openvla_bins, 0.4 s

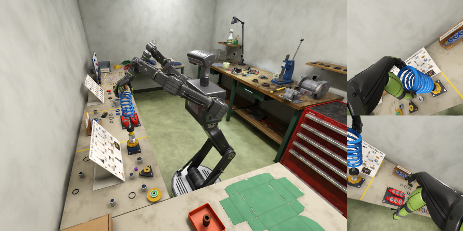R -268 -320 1325, 0 86 52, -99 8 -13, 96, tips 15 -13 123, 24 106 124, 6 106 125, -10 41 66, -22 39 60. L -322 -138 1104, 0 86 51, 94 -17 29, 74, tips 17 1 124, 25 -89 125, 7 -89 125, -10 -43 56, -22 -42 51. Base. Camera 929, 0 -86 -51

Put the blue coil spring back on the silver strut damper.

128 128 128 128 128 128 255 128 128 128 128 128 128 128 128 128 128 128 128 128 128 128 126 128 135 128 128 128 159 127 128 128 128 128 128 128 128 128 128 128 128 128 128 128 128 128 128
